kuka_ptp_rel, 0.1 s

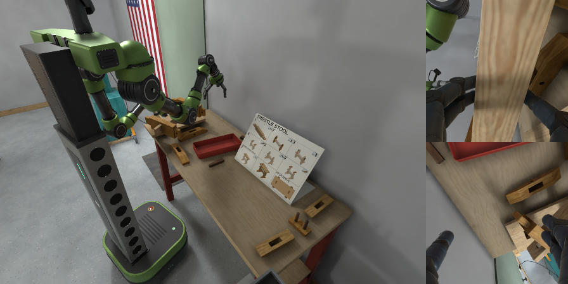R joints -14 42 94 -25 -107 -140, 667 -98 273, 0 13 -99, -80 59 8, 120, tips 0 -69 146, 12 68 147, -12 68 146. L joints 15 0 109 48 -104 -80, 487 102 144, 19 -98 -7, 1 8 -100, 50, tips 0 36 145, 12 -30 145, -12 -31 146. Torso joints 592. Base. Camera -333 -956 833, 61 54 -57, 65 -76 -2

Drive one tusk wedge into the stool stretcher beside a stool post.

R: PTP_REL {A1 1.63, A2 -1.24, A3 -0.85, A4 -1.89, A5 0.65, A6 3.72}
R: GRIP(119.9)
L: GRIP(35.1)
L: SET_index({index_x 0.0, index_y -1.6, index_z 1.7})
